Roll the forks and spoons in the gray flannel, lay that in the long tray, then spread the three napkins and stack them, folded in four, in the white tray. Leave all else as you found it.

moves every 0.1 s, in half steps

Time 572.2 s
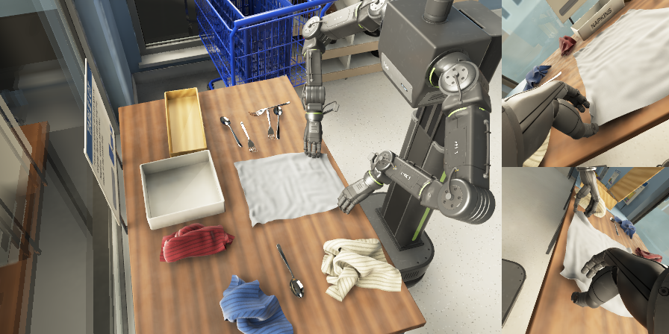C546 R553764521507600498487499401036t513515604i518564605m503564605r490564602l477565592e559700616 L573764459496600506594501534030t513482605i517439605m503439605r489439603l476437592e620688401

R496462511 L501462490
R491462514500506500500 L495460484
R480464517500514500500 L486462479498502499500
R467468523502524501500 L472466470
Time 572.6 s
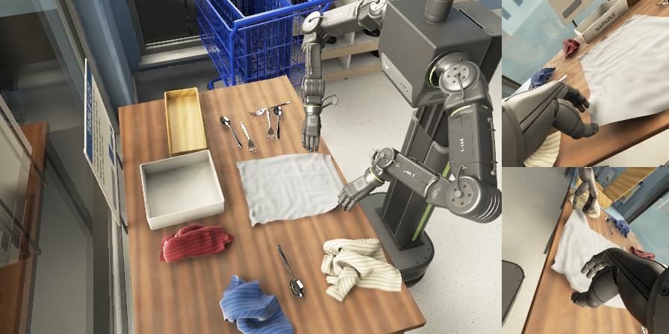C546 R551758523507600498482499402036t513515604i518564605m503564605r490564602l477565592e559697618 L572758456497600506594501533030t513482605i517439605m503439605r489439603l476437592e623684399

R455472527501532503500 L459468463496504499500
R446476531501538503500 L451470458
R443478532503540503500e508484520 L447472455497504497500
R443478534503540503500e505482516 L445472455496504499500
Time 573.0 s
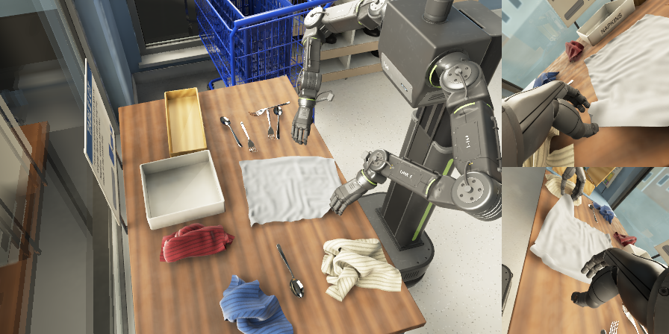C546 R542754528505600498462500408036t513515604i518564605m503564605r490564602l477565592e561694622 L563754449498600504595501531030t513482605i517439605m503439605r489439603l476437592e624678397

R441476533503542503500 L445472455496504499500
R441478533503542503500 L446472453496504499500
R441478531503542505500 L445472455496504499500
R441478531503542505500 L445472455496504499500
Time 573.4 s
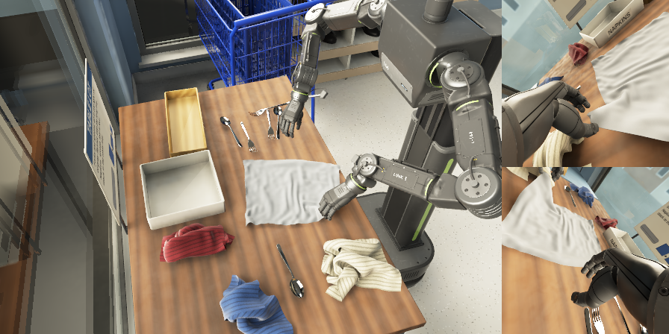C546 R532751533503600498441501419036t513515604i518564605m503564605r490564602l477565592e562692625 L554749442499600502596500529030t513482605i517439605m503439605r489439603l476437592e623674396

R441478533503542505500 L445472455496504499500
R443478534503540503500 L447472455496504499500e484476497
R445478532503540503500 L449474458498504499500
R453480527501534503500 L455476464498504499500
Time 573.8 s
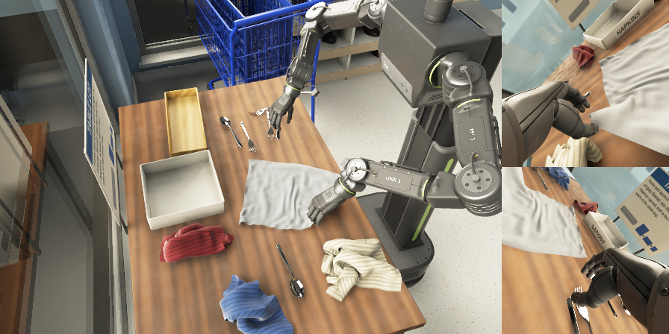C546 R522747539501600499424501435036t513515604i518564605m503564605r490564602l477565592e562691626 L545745434500600501596500527030t513482605i517439605m503439605r489439603l476437592e621670396

R463486522501526503500 L465482472
R477490513501518503500 L478488482498502499500
L490492491
L499496497
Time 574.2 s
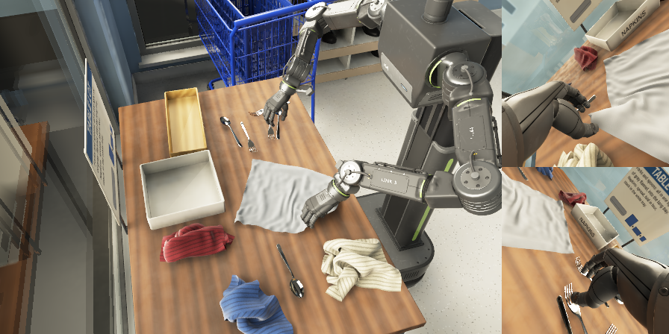C546 R518746541500600500417500444036t513515604i518564605m503564605r490564602l477565592e562691625 L541743431501600500597499525030t513482605i517439605m503439605r489439603l476437592e620669396

hold
hold
hold
hold
L502500501
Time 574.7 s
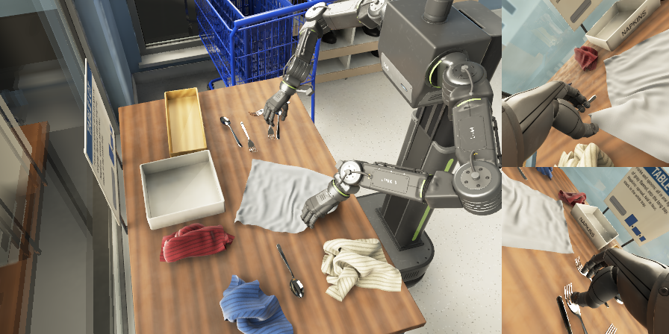C546 R518746541500600500417500444036t513515604i518564605m503564605r490564602l477565592e562691625 L541743431501600500597499526030t513482605i517439605m503439605r489439603l476437592e620669396

L503500499
hold
hold
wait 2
Rt500498501i500502501m500498499
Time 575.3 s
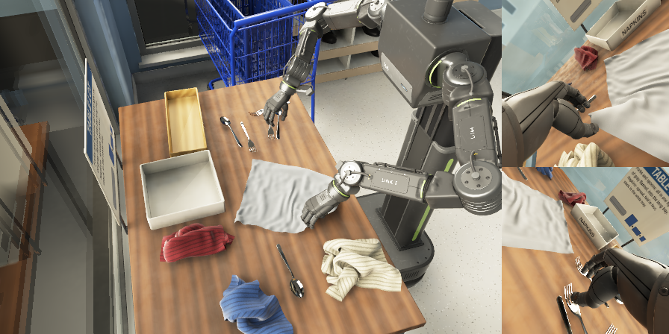C546 R518746541500600500417500444036t513515604i518564605m503564605r490564602l477565592e562691625 L541743431501600500597499526030t513482605i517439605m503439605r489439603l476437592e620669396

Rt499491501i498510501m500487492r500493498l501497500
Rt500483500i497518500m501477478r501479485l503483494
Rt500479499i496521498m502478468r502470465l505470480
Rt500483498m502487471r502479460l504472463
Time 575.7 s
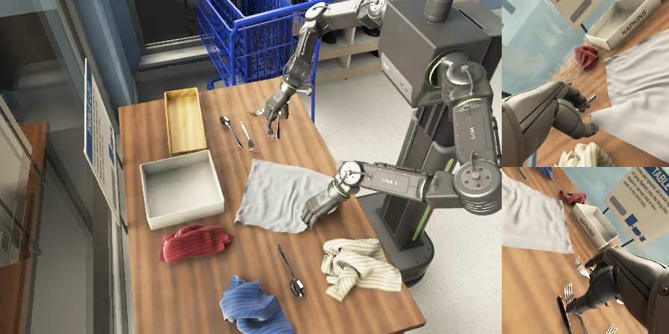C546 R518746541500600500417500444054t513496605i514585605m505539578r491536577l481540579e562691625 L541743431501600500597499526030t513482605i517439605m503439605r489439603l476437592e620669396

Rt500490498i498507498m501495480r501492471l502486467
Ri499502499m500499491r500499489l501497482
Rm500499495r500500498l501500495
Rr500500498l501500498
Lt499501500i500499500m500501500
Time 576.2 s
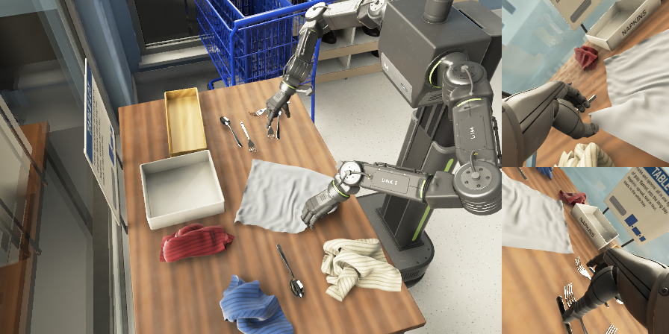C546 R518746541500600500417500444059t513489603i513586605m505536563r492533558l482532553e562691625 L541743431501600500597499526030t513482605i517439605m503439605r489439603l476437592e620669396

Lt499507501i499492501m500508495r501504498l501501500
Rr500500499l500500498 Lt500517501i498481501m501521481r501518487l503513496
Lt500524499i496477499m502521468r502527469l505527483
Lt500522498i496480497m502513468r502521461l505527468
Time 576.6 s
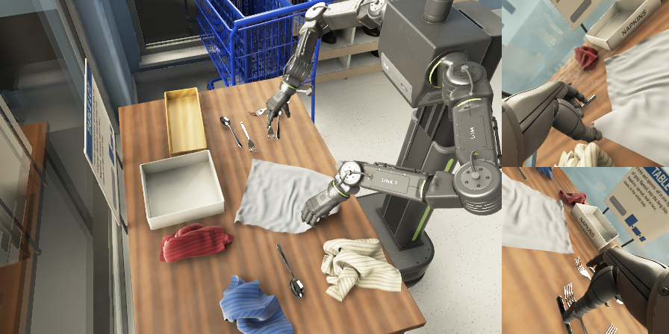C546 R518746541500600500417500444059t513489603i513586605m505536563r492533556l482532551e562691625 L541743431501600500597499526044t513497606i515422607m504459586r490458588l481452587e620669396

Lm501505480r501509470l502516464
Lm500502491
Lm500501495l501500492
Lm500500496r500500498l501500498
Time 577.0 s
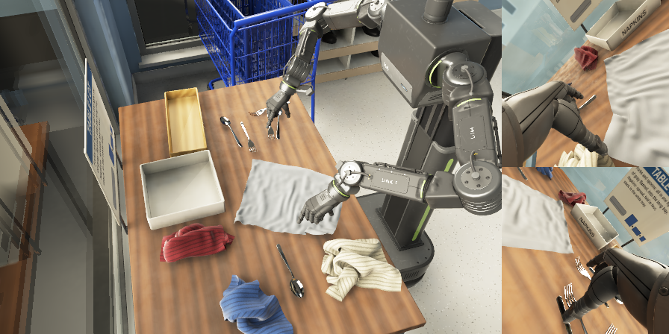C546 R518746541500600500417500444059t513489603i513586605m505536563r492533556l482532550e562691625 L541743431501600500597499526060t512510603i513411604m505464565r491467559l482468552e620669396

Ll500500499
Lr500500498l500499498
Ll500500499
Ll500500499
Lr500499499
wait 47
Ri501503499m500500503
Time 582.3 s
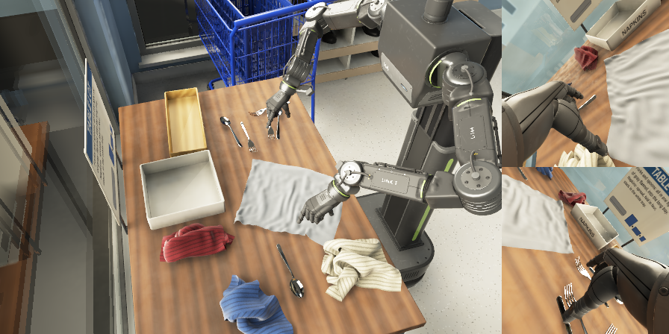C546 R518746541500600500417500444059t513489603i513586605m505536563r492533556l482532550e562691625 L541743431501600500597499526060t512511603i513411604m505464563r491466556l482468550e620669396

Ri502503499m499501517r500499509l501499504
Ri504503499m498524537r499507531l500501521
Rm498546537r496537545l497521538
Ri503503499m499545523r498556535l493549533
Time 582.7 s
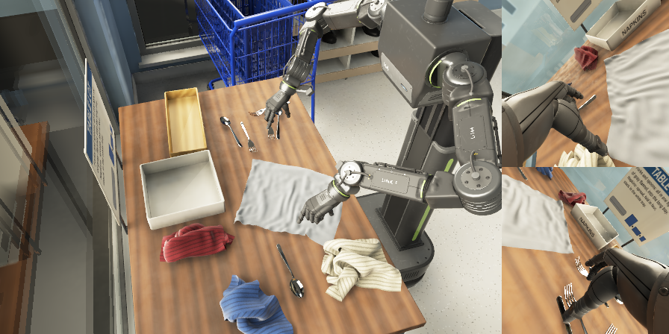C546 R518746541500600500417500444074t513489603i517586605m503567603r490551597l481541582e562691625 L541743431501600500597499526060t512511603i513411604m505464563r491466556l482468550e620669396

Rm500532506r499543515l494553514
Rm500515500r501521501l496535497
Rr500510498l500511496
Rr500507499l500505497
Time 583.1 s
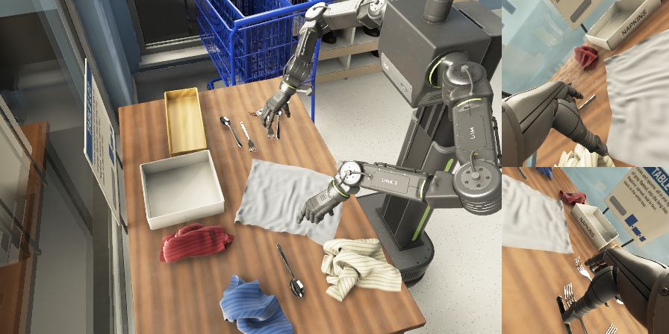C546 R518746541500600500417500444081t513489603i518586605m503589605r489587603l476585587e562691625 L541743431501600500597499526060t512511603i513411604m505464563r491466556l482468550e620669396

Li501500500m500500501
Li502500500m499498513r500501505l500500502
Li504500500m499486531r499496527l501502514
Li504500500m498460539r497470545l499487535
